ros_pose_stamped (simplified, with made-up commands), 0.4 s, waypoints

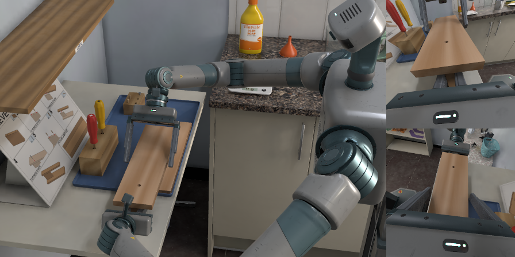R 615 -16 108, -3 71 -71, 100 4 0, 126. L 610 104 31, 4 -91 -42, -100 -4 0, 18. Base. Camera 201 1258 1136, 17 -81 -56, -98 -21 0
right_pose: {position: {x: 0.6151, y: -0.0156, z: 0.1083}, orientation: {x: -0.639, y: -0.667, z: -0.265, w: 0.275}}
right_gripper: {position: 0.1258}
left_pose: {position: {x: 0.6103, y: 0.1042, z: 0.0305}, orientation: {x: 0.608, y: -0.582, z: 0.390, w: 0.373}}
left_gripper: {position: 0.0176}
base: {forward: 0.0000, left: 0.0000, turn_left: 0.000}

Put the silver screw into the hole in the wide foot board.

right_pose: {position: {x: 0.6190, y: -0.0270, z: 0.1289}, orientation: {x: -0.651, y: -0.656, z: -0.269, w: 0.271}}
left_pose: {position: {x: 0.6096, y: 0.1035, z: 0.0287}, orientation: {x: 0.608, y: -0.582, z: 0.389, w: 0.374}}
left_gripper: {position: 0.0000}
base: {forward: 0.0000, left: 0.0002, turn_left: 0.000}
